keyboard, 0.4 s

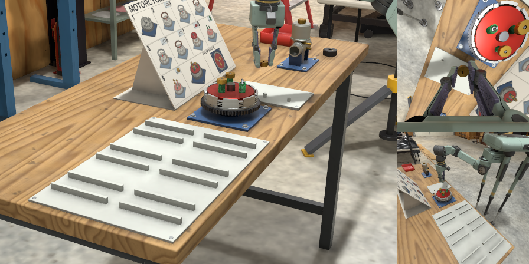R 183 501 1643, 0 100 0, -100 0 -4, 23. Base. Camera 626, 1 40 92, 100 -2 0

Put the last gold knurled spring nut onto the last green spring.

> a27 f1 s37 q43 x23
